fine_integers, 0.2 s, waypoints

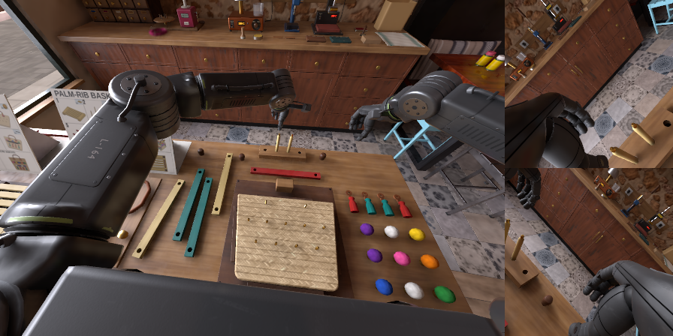R 566 -280 212, 0 0 -100, 99 14 0, 38, tips 13 14 105, 18 64 105, 3 64 105, -10 65 102, -24 67 91. L 636 -49 174, -1 0 -100, -99 16 0, 38, tips 12 -14 105, 18 -65 105, 3 -65 105, -11 -65 102, -23 -67 92. Base. Camera 128 5 570, 59 6 -80, 10 -99 0
56560,-27959,21230,-20591,-23676,-48,3811,1267,1373,10466,1803,6449,10502,347,6438,10524,-1046,6519,10244,-2354,6664,9129,63581,-4938,17353,20380,-23842,-29,3849,1203,-1375,10451,1789,-6492,10506,321,-6475,10526,-1052,-6512,10246,-2347,-6683,9223,0,0,0

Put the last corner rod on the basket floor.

56559,-27928,21241,-20590,-23684,-35,3784,1279,1379,10468,1798,6409,10502,350,6443,10521,-1044,6532,10246,-2329,6607,9159,63692,-4836,15370,20386,-23834,-24,3835,1209,-1361,10408,1786,-6495,10504,324,-6396,10520,-1050,-6527,10248,-2341,-6699,9221,6,-5,1
